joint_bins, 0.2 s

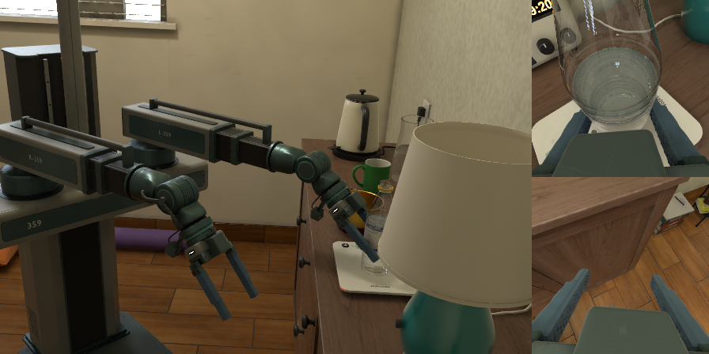R joints -14 17 51 0 -50 0, 654 -21 840, 63 15 -77, 24 -97 0, 80. L joints 12 43 73 0 -39 0, 734 321 871, 75 17 -64, 22 -98 0, 63. Torso joints 533. Camera 1320 -613 1446, -67 65 -36, 68 73 5

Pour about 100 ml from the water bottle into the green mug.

128 128 128 128 128 128 255 128 128 128 128 128 128 192 128
